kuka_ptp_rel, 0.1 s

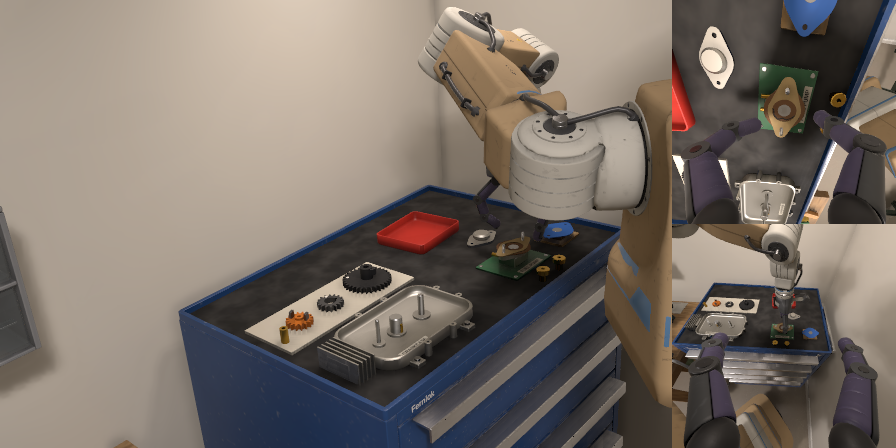R joints 156 9 -106 137 -34 -20 -90, 314 56 324, 57 65 -50, 75 -66 0, 126, tips 0 -74 146, 0 74 147. L joints 109 18 -123 72 -68 24 -158, 482 247 62, 1 0 -100, -54 -84 -1, 59, tips 0 43 144, 0 -32 133. Torso joints 588. Base. Camera -776 462 634, 92 6 -39, 3 -99 -10

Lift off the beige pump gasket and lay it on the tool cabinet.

L: PTP_REL {A1 0.01, A2 0.06, A3 0.03, A4 0.09, A5 0.08, A6 -0.07, A7 -0.01}
L: GRIP(50.4)
L: SET_thumb({thumb_x 0.0, thumb_y -3.7, thumb_z -4.7})
